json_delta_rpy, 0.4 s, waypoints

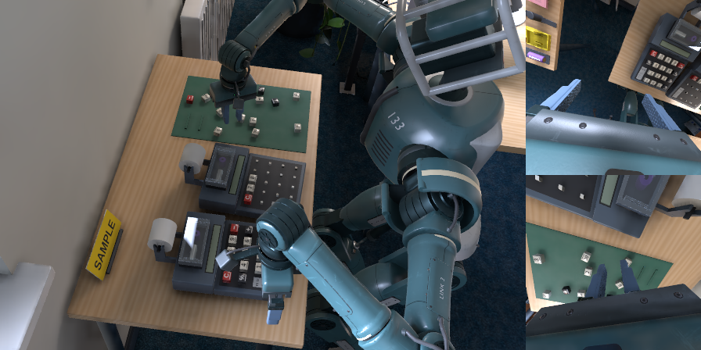R 477 -165 887, 0 0 -100, 87 49 0, 25. L 328 401 1066, 0 0 -100, 15 -99 0, 110. Base. Camera 353 848 1963, 2 -61 -79, -99 -11 7

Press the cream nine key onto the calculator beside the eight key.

{"right": {"position": {"x": 43.1, "y": -86.9, "z": -35.5}, "rotation": {"roll": -0.4, "pitch": 0.1, "yaw": 17.9}}, "left": {"rotation": {"roll": 0.1, "pitch": 0.0, "yaw": 0.0}}, "base": {"forward": -0.1, "left": -0.1, "turn_left": 0.0}}
